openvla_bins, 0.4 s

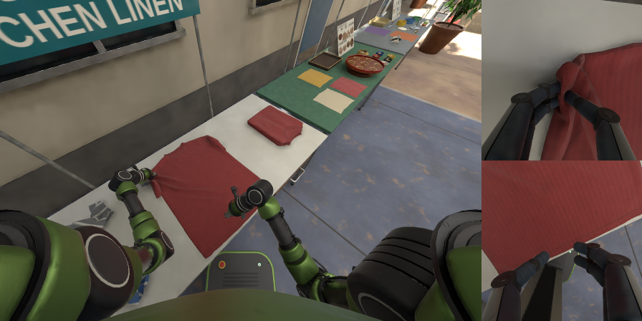R -12 231 725, -5 45 89, 91 -34 23, 36, tips 0 -27 145, 12 26 146, -12 26 146. L -527 114 922, -29 30 91, 71 -58 41, 0, tips 0 11 144, 12 -7 147, -12 -6 147. Base. Head 0 55. Camera 1633, 0 -57 -82

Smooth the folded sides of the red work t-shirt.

80 170 120 120 127 119 73 128 128 128 128 128 128 128 128 128 128 128 128 128 128 128 0 128 128 128 128 128 128 128 128 128 128 128 128 128 128
